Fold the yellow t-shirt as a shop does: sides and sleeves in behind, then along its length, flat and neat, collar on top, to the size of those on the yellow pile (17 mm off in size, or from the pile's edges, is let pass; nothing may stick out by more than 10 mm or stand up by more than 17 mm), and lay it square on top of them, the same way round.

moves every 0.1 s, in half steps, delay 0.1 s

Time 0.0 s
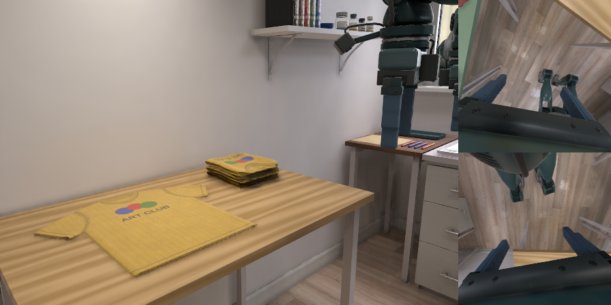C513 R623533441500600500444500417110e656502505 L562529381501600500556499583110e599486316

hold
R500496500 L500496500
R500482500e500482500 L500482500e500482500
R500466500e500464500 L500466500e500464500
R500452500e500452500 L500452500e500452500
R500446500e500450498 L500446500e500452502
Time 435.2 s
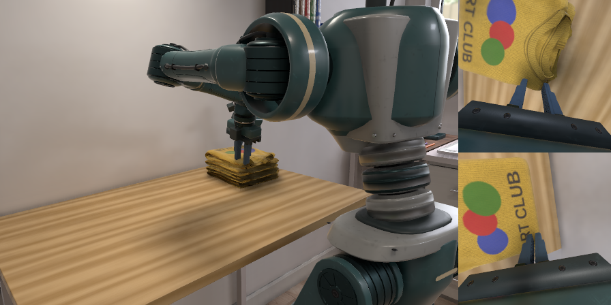C513 R506571579467593518438464570005e589514531 L509576527495597523565520427031e464499460

R500514502 L500512498
R500514500 L500512498502500500500
R500512500502500500500 L502510498
R500510500 L500508498
L500504500
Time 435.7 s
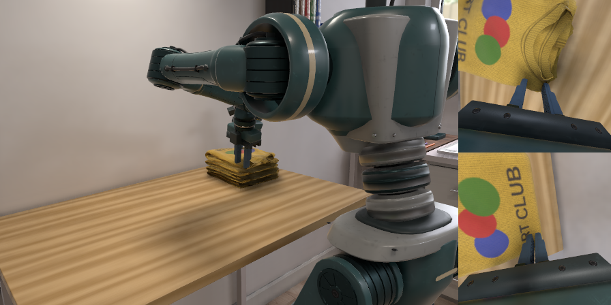C513 R506574579467592519438464570005e589515531 L509579526495597524565521427031e464500460

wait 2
R500502500
hold
R498504500
R498504502
R498506502
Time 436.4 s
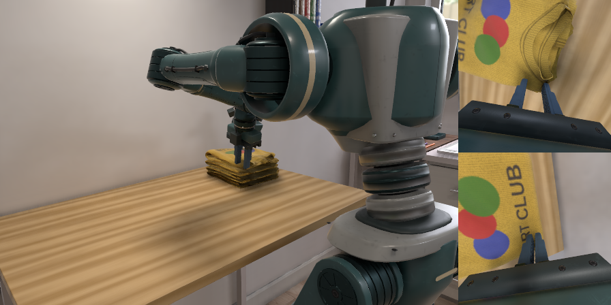C513 R506575579467592519438464570005e588515530 L509579526495597524565521427031e464500460

R498504500
hold
hold
R498504500
hold
hold
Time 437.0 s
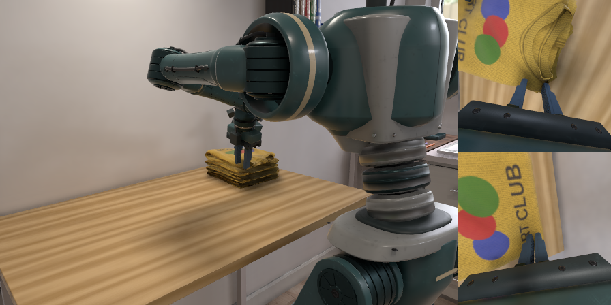C513 R506576579467592519438464570005e588516530 L509579526495597524565521427031e464500460

hold
R498504502
R496504503
R494504503
R492504503
R493504505
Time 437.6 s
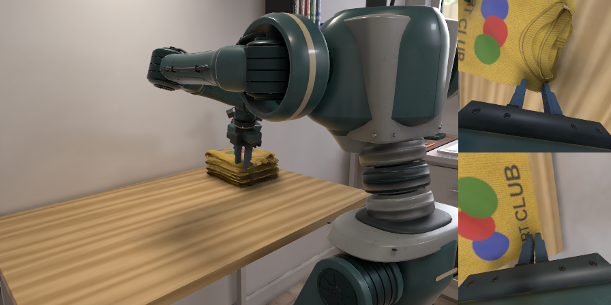C513 R505576580467593519438464570005e586516529 L509579526495597524565521427031e464500460

R493502505
R491502506
R491502506
R491502506
R491502506
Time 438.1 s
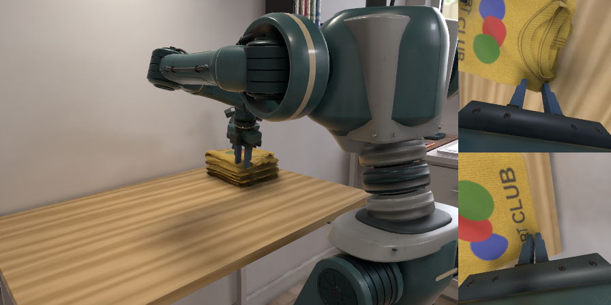C513 R503576581467593519438464570005e582515528 L509579526495597524565521427031e464500460

R493502505
R495502505
R494502503
hold
hold
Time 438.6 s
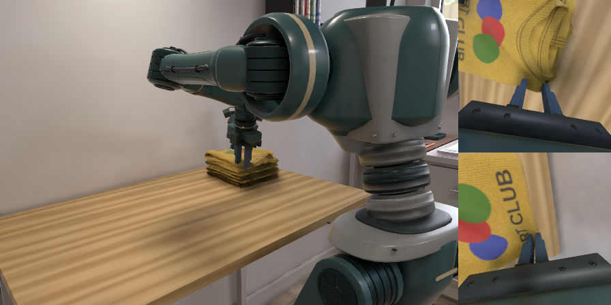C513 R502576581467593519438464570005e580515527 L509579526495597524565521427031e464500460

hold
R500498502500500500525
R500494502
R500486502
R502482500
R504478497
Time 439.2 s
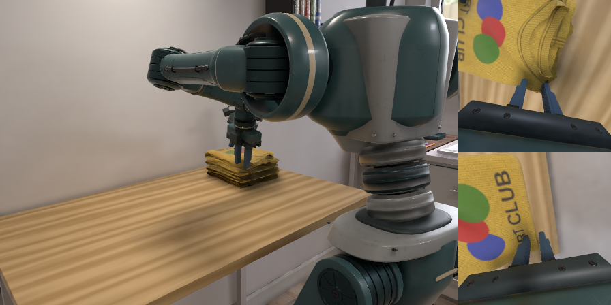C513 R502574581467593519438464570028e581514527 L509579526495597524565521427031e464500460

R507476495
R516474487498500498500
R527474479495500497500
R535476469495500497500
R542480464495500497500
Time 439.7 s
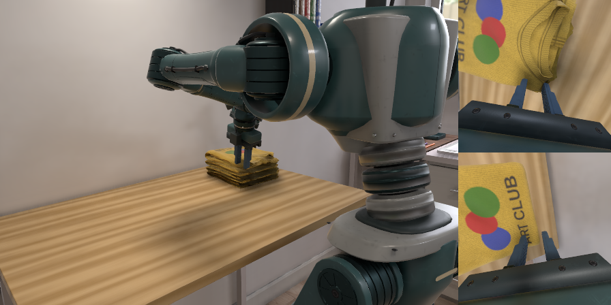C513 R506567578468593517438466570030e591511532 L509579526495597524565521427031e464500460

R544486461495500497500
R544492461495500497500
R544498461495500497500
R543502459495500495500
R545504459493500495500
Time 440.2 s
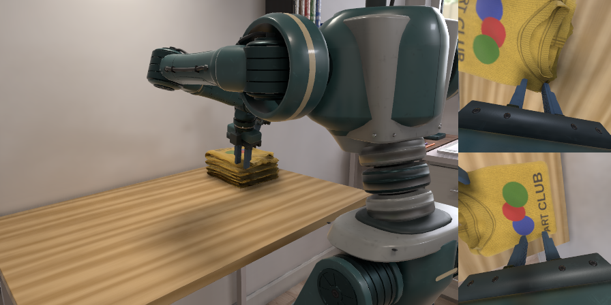C513 R518565568471595515437469572030e606510536 L509579526495597524565521427031e464500460

R543506459493498495500
R542508462
R538508464495500497500
R533510469
R526514475
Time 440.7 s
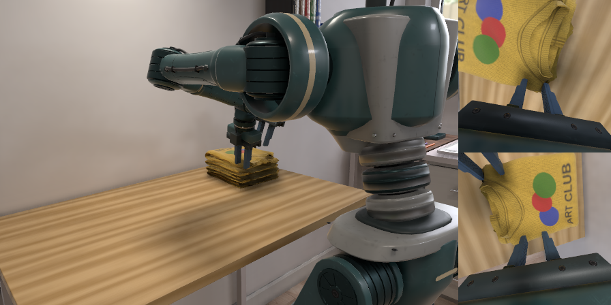C513 R528566558474596511436474572030e617510537 L509579526495597524565521427031e464500460

R519518480498500498500
R514518487
R509516492
R505512495
R504506497
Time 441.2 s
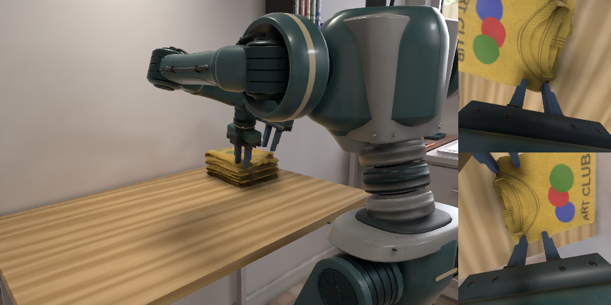C513 R532570554475596510436476573030e620512536 L509579526495597524565521427031e464500460

hold
hold
hold
R502502498
R503504495
R505508495
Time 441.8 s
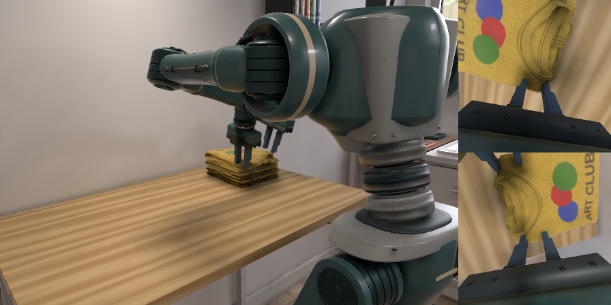C513 R533571554475596510436476573030e621512536 L509579526495597524565521427031e464500460

R505510495
R505512495
R504512497
R502514500
R502516500
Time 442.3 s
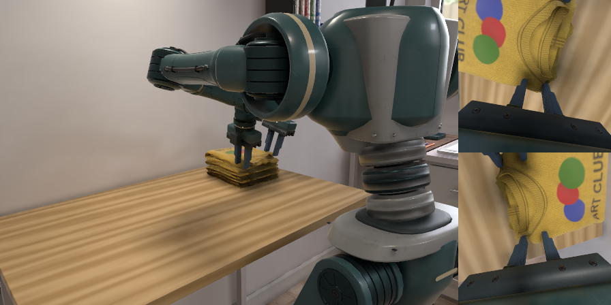C513 R534574553475596510436476573030e622513536 L509579526495597524565521427031e464500460

R502516500
R500512500
R500508500
hold
hold
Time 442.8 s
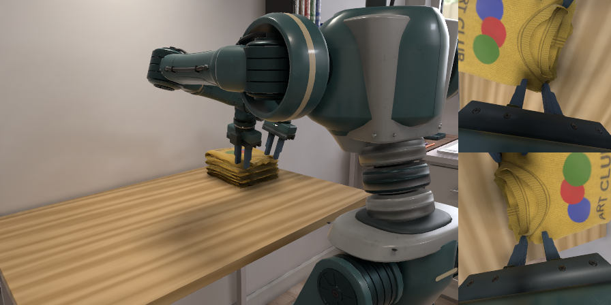C513 R534577553475596510436476573030e622515536 L509579526495597524565521427031e464500460

R500502500500500500497 L498502500500500500497
R498502502 L498502502
R497502505 L496502503
R497502505500500500508 L497500505500500500497
R495502505 L495500505
R495500505500500500497 L497502505500500500497
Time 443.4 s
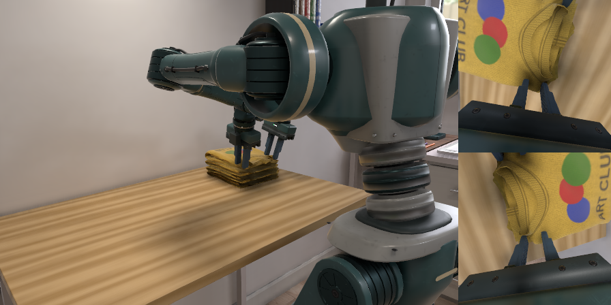C513 R534577553475596510436476573028e621515536 L508579527496597524565521427025e464500460

L497502505e502496502
R496500503500500500497 L497500505500500500497e502492502
R496502503
R496500503502500500497 L498502502500500500497
R498500502
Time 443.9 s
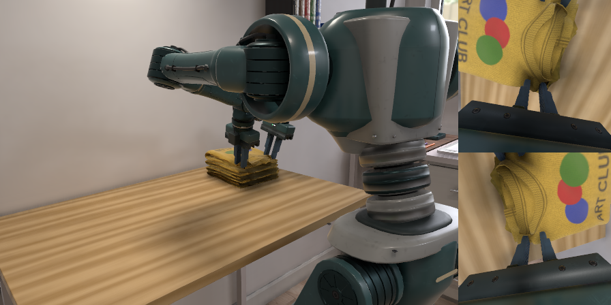C513 R533577554475596510436476573019e620515536 L507579528496597524565521427016e464499460

R498502502500500500497 L498502502500500500497
hold
R500500500500500500497 L500502500500500500497
R500500500
R500500500500500500497 L500502500500500500497
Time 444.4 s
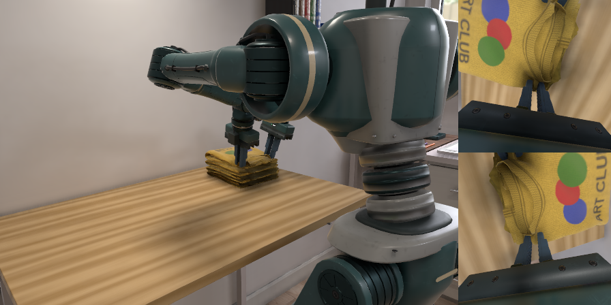C513 R533577554475596510436476572013e620515536 L507579528496597524565521427012e464499460

hold
R500502500500500500497
hold
R500502500500500500497
hold
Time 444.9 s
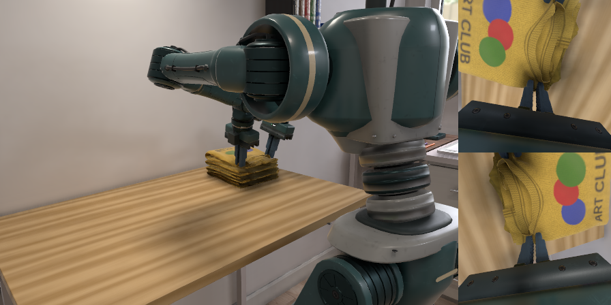C513 R532577554475596510436475572003e620515536 L507579528496597524565521427008e464499460

hold
R502502500
L500500500500500500497
R502500500500500500506
L500498500
R500496500 L500496500500500502500
R500494498502500502500 L500494498503500504500
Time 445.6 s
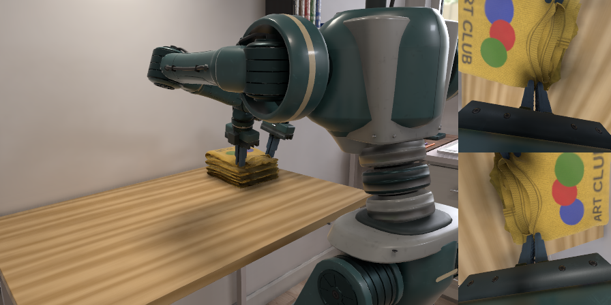C513 R533576554474596510436475572004e620515536 L507578528495597524565521427006e464499460

R502492498503500504500 L502494498505500505506
R504492497505500503500 L502494498505500505500
R501492496505500505500 L502494500505500505500
R501494494505500505500 L502494500507500505500
R503498495507500507500 L502496498509500506500
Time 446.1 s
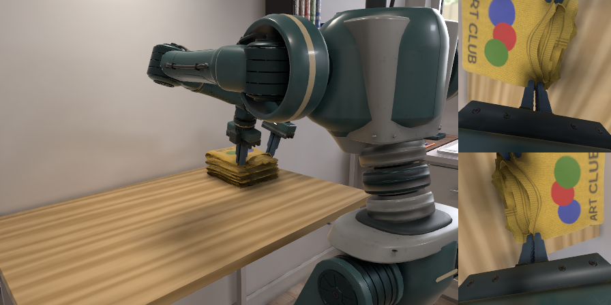C513 R533575553471595514437471571004e623514536 L508577528491596528564527428006e464498460

R503498495507500507500 L502498498510500508500
R505498493507500507500 L501498496508500509500
R504498491508500509500 L503498495508500509500
R504500491508500509500 L503498495510500508500
R504500491507500507500 L504498497510500508500
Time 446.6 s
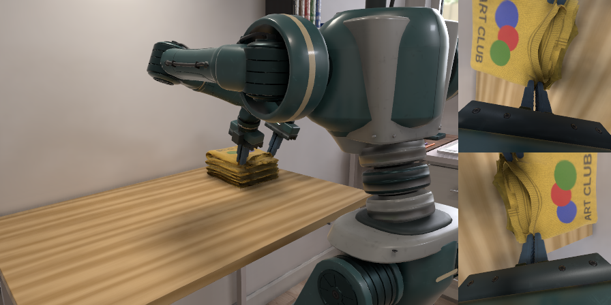C513 R534574552465592520439462569003e628515535 L508576527485592536562537430006e465497461

R504498491507500507500 L503498495509500506500
R506498489507500507500 L501500496507500507500
R504500491507500505500 L501500496505500505500
R503502493505500503500 L502500498505500505500
hold
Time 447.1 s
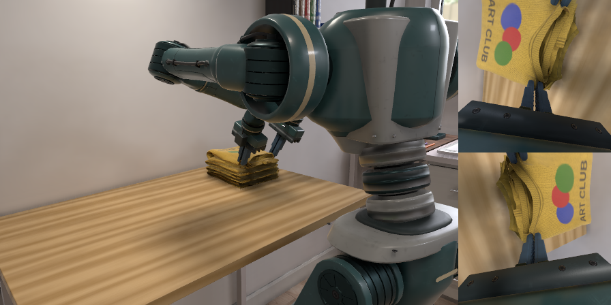C513 R535574549461588526441454566003e632516534 L509576526479589542559545433006e465496461

R502500500
hold
hold
R500502500500500500527 L500502498500500500525
R500504500 L500504498
hold
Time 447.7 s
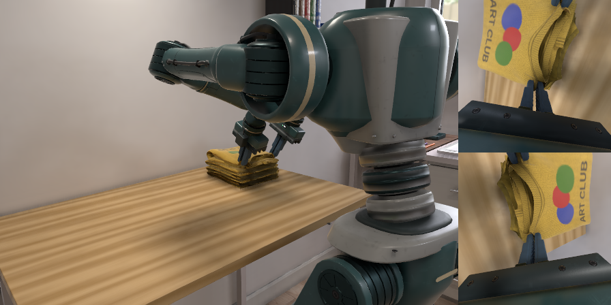C513 R536574549460588526441453566010e632516534 L509576525479588543559546434017e465497461

R502502498 L502502500
R505502495 L506502497
R507502493 L507502493
R510502490 L510502488
R512502486498500498500e508494499 L512502486498500498500
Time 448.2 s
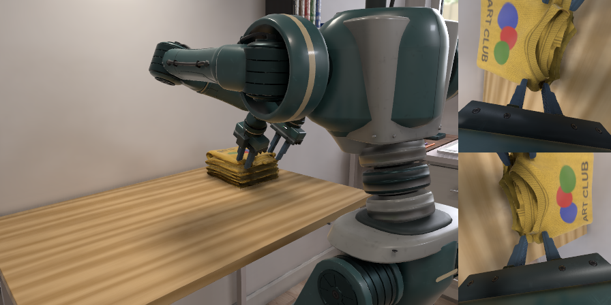C513 R536575548460588526441453566030e633517534 L510577524479588543559547434031e466497461

R514502485495500497500e504492499 L513502483495500495500
R513500483493500495500e502494500 L514502485493500493500
R515500483493500493500e504492501 L513502483493500493500
R514496485493500493500e502490502 L516498485493500493500
R514494487493500493500e502490502 L514492485493500493500
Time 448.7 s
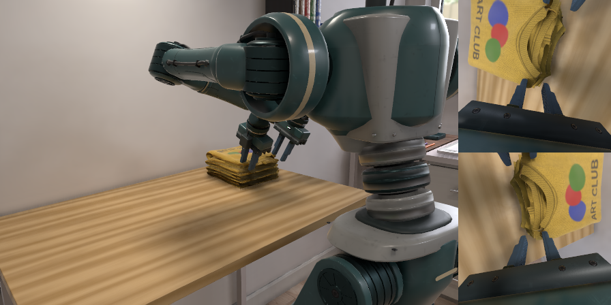C513 R540575544464590522440459568030e635514534 L513577520483591538561541432031e465497461

R512488488493500493500e502490502 L510488486493500493500
R508480490493500493500e498488502 L504482487493500493500
R503474495493500493500e494488503 L498474490493500495500
R498470500493500493500 L493468495493500495500
R495466505493500493500 L487466498493500493500
